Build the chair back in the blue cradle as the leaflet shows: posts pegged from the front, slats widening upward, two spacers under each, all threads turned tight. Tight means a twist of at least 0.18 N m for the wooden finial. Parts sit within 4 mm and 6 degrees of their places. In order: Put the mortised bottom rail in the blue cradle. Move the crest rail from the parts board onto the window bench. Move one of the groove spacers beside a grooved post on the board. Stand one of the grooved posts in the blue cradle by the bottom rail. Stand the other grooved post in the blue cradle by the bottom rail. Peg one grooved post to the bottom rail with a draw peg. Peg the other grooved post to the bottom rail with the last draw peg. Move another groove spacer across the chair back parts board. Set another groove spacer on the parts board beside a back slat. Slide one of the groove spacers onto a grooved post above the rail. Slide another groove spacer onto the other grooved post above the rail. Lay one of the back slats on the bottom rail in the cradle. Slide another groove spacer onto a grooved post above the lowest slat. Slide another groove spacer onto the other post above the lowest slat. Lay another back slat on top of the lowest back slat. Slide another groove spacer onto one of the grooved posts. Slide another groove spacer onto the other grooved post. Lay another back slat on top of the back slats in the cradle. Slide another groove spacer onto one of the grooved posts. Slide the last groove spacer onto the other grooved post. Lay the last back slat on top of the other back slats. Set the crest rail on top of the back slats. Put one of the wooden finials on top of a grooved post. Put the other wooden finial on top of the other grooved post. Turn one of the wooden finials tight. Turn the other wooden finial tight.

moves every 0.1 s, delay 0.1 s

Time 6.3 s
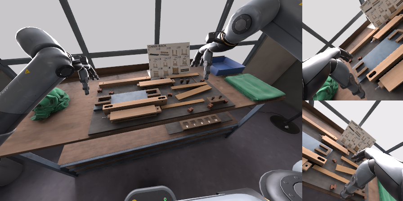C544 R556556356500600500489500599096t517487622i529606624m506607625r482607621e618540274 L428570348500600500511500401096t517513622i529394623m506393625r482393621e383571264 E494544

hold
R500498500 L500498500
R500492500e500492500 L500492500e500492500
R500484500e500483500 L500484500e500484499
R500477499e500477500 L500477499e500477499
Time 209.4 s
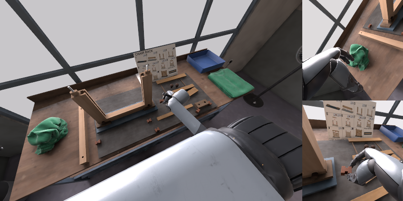C555 R525655357460592499524511596006t517532623i525564624m506545563r486543556e581616254 L336614255489597480513481403080t517501623i528406625m506405625r483405621e403606196 E476555

R472464470497495497500
R470463471497495497500
R468464472497495497500e491504514
R466464474497495497500e487505521
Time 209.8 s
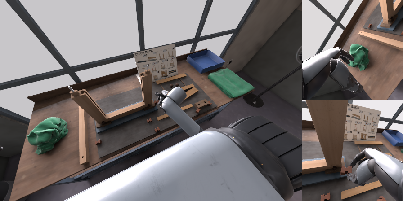C555 R513640344464593494518513597006t517532623i525563624m506545563r486543556e579616254 L336614256489597480513481403080t517501623i528406625m506405625r483405621e403606196 E476555

R465464476497495497500e480507527
R463464478496495497500e473508532
R461465480496494496500
R462468483497494496500
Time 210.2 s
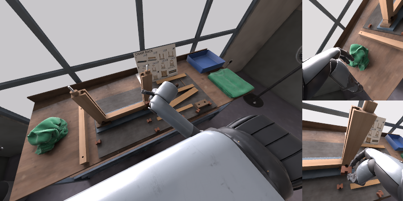C555 R499625333468594488512517598006t517532623i525563624m506545563r486543556e572619264 L336614256489597480513481403080t517501623i528406625m506405625r483405621e403606196 E476555

R472477488498496498500
R483486493499498499500
R489491496499498499500
R490492497t503517494
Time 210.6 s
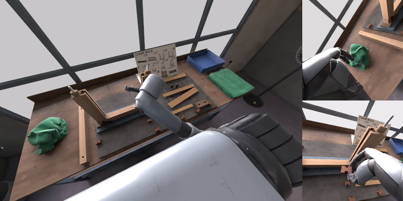C555 R487615327473595483508519598006t517532623i525563624m506545563r486543556e560620275 L336615256489597480513481403080t517501623i528406625m506405625r483405621e404606196 E476555

R489493497499498499500
R487492497499498500500e493496517
R485490498500498501500e520479549
R488490498499499499500e538458575
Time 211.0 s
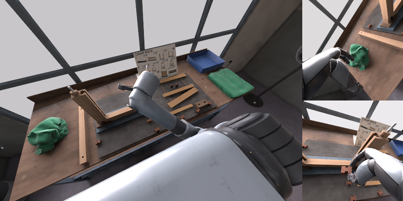C555 R482612326474595481505521598006t517532623i525564624m506545563r486543556e555619280 L336615256489597480513481403080t517501623i528406625m506405625r483405621e403606196 E476555

R481485497497498497500e516449577
R466476496496497497500e485446570
R454471496496496497500e466446560
R450472497497495497500e458450545
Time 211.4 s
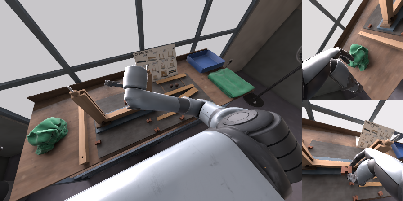C555 R471605324478595478502523597006t516532623i525564624m506545563r486543556e559600311 L336614255489597480513481403080t517501623i528406625m506405625r483405621e402606195 E476555

R449473498497495497500e455452534
R450474502496495497500e456447528
R450476506496495498500e459444521
R450477508497495498500e461442514
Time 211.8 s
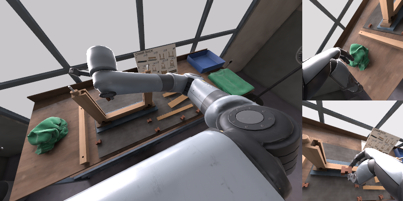C555 R451594323486595473497527596006t516532623i525564624m506545563r486543556e542578328 L336615256489597480513481403080t517501623i528406625m506405625r483405621e404606196 E476555

R450479510497495498500e462444507
R452481511498496499500e465447501
R462485509498497500500e469464496
R474489507499498500500e478481494
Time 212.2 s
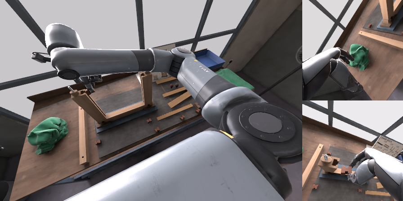C555 R430586327492594468491532594006t516532623i525564624m506545563r486543556e525554331 L336615256489597480513481403080t517501623i528406625m506405625r483405621e404606196 E476555

R487495504
hold
R500499500
hold
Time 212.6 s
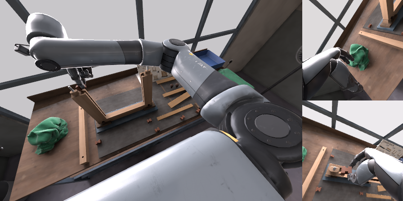C555 R423583329493594466490533594006t516532623i525564624m506545563r486543556e519549329 L336615256489597480513481403080t517501623i528406625m506405625r483405621e403606196 E476555

hold
hold
R500505499501505499500
R500509498502509498500
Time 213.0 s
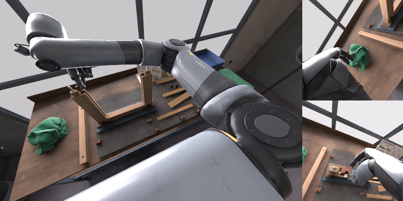C555 R423583329493594467489533594006t516532623i525564624m506545563r486543556e519549329 L336615256489597480513481403080t517501623i528406625m506405625r483405621e403606196 E476555

R500509498502507498500
R499507499
R497505499
R496502499500500501500
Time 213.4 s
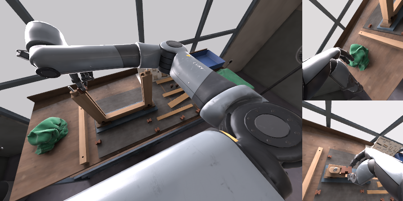C555 R423587328492595469499531595006t516532623i525564624m506545563r486543556e517550328 L336615256489597480513481403080t517501623i528406625m506405625r483405621e403606196 E476555

R497501501502500504500
R499501502503500507500
R501502501504500508500
R503502500504500509500
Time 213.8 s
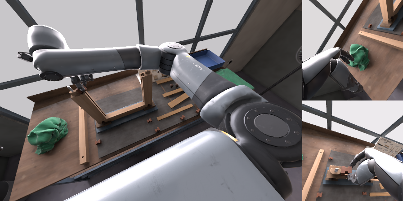C555 R421587328487595471497528596006t516532623i525563624m506545563r486543556e518552329 L336615256489597480513481403080t517501623i528406625m506405625r483405621e403606196 E476555

R504503499504500509500
R504503499505500509500
R504504498507500511500
R505506497509500512500
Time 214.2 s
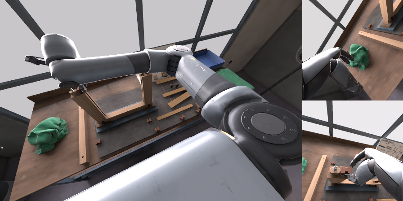C555 R422588328474594478494521597006t516532623i525563624m506545563r486543556e524555331 L336614256489597480513481403080t517501623i528406625m506405625r483405621e403606196 E476555

R504506496507500508500
R503505497503500504500
R501505499
R500506500
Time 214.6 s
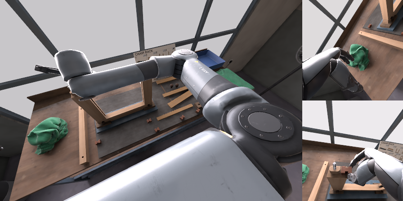C555 R423590327463592486492511599006t516532623i525564624m506545563r486543556e530559332 L336614256489597480513481403080t517501623i528406625m506405625r483405621e403606196 E476555

R500508500499500502500
R501510500499500503500
R501507501499500502500
R500504501
